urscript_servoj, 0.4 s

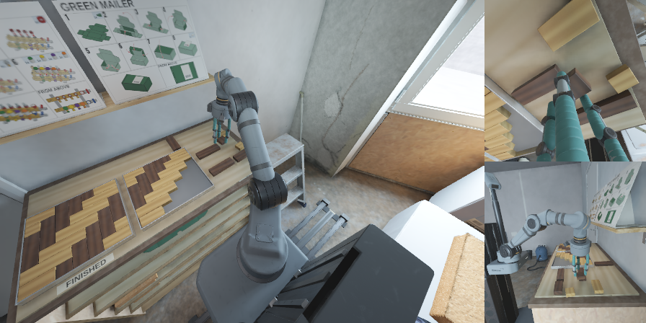R joints 46 -28 47 52 -21 104 -61, 608 -201 81, -3 21 -98, 14 -97 -22, 52. Torso joints 678. Base. Camera 3 120 660, 52 -41 -75, -62 -79 0
servoj([0.8067, -0.4812, 0.8286, 0.9076, -0.3733, 1.8148, -1.0629])
rq_move(152)
set_torso([0.678])
set_base([0.000, 0.000, 0.0000])

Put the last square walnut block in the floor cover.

servoj([0.9653, -0.8498, 0.6177, 1.2787, -0.2270, 1.5449, -0.7461])
rq_move(172)
